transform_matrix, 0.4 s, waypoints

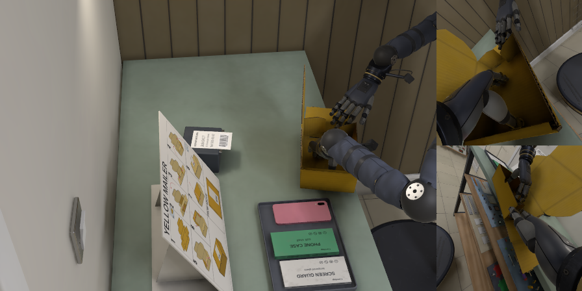R 321 -103 810, 8 14 -99, 51 84 16, 29, tips 56 104 74, 26 143 97, 4 153 102, -18 145 97, -40 123 85. L 397 134 815, 1 -3 -100, -21 98 -3, 96, tips 15 10 123, 21 -105 124, 4 -107 125, -12 -107 122, -28 -105 102. Base. Camera 419 1451 2017, 17 -74 -65, -98 -21 -1
right matrix: -0.855 0.511 0.084 0.321 0.518 0.845 0.136 -0.103 -0.002 0.160 -0.987 0.810; gripper: 0.029; thumb: 0.056 0.104 0.074; index: 0.026 0.143 0.097; middle: 0.004 0.153 0.102; ring: -0.018 0.145 0.097; little: -0.040 0.123 0.085
left matrix: -0.977 -0.215 0.010 0.397 -0.215 0.976 -0.025 0.134 -0.005 -0.027 -1.000 0.815; gripper: 0.096; thumb: 0.015 0.010 0.123; index: 0.021 -0.105 0.124; middle: 0.004 -0.107 0.125; ring: -0.012 -0.107 0.122; little: -0.028 -0.105 0.102
base: 0.000 0.000 0.000

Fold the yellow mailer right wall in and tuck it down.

right matrix: -0.865 0.500 0.048 0.330 0.502 0.860 0.089 -0.181 0.003 0.101 -0.995 0.809; gripper: 0.030; thumb: 0.055 0.104 0.074; index: 0.027 0.143 0.097; middle: 0.004 0.153 0.103
left matrix: -0.977 -0.215 0.002 0.397 -0.215 0.977 -0.012 0.133 0.000 -0.013 -1.000 0.810; thumb: 0.015 0.008 0.123; middle: 0.003 -0.107 0.126
